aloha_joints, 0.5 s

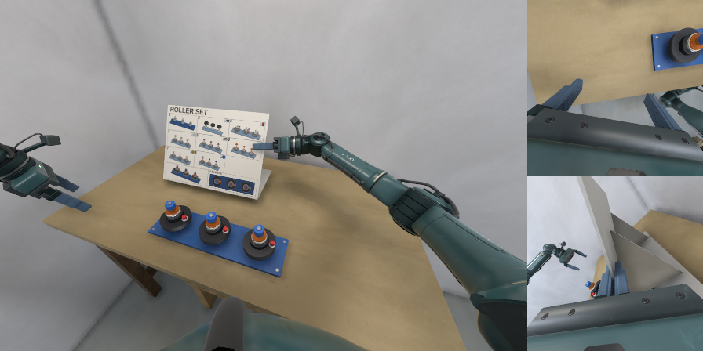R joints 63 30 -56 62 -48 47 -42, 659 -75 190, 37 92 -16, 76 -40 -51, 3. L joints 109 66 -114 74 -67 71 -44, 537 438 147, 23 -25 -94, -74 -68 0, 110. Torso joints 329. Base. Camera 115 -13 489, 78 -12 -61, -16 -99 0
[1.894, 1.148, -1.984, 1.295, -1.176, 1.236, -0.763, 1.00, 1.093, 0.525, -0.970, 1.087, -0.835, 0.813, -0.741, 0.02, 0.329, 0.000, 0.000, 0.000]

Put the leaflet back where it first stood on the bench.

[1.892, 1.149, -1.985, 1.297, -1.177, 1.232, -0.762, 1.00, 0.963, 0.796, -0.883, 1.283, -0.713, 0.895, -0.800, 0.00, 0.330, 0.000, 0.000, 0.000]
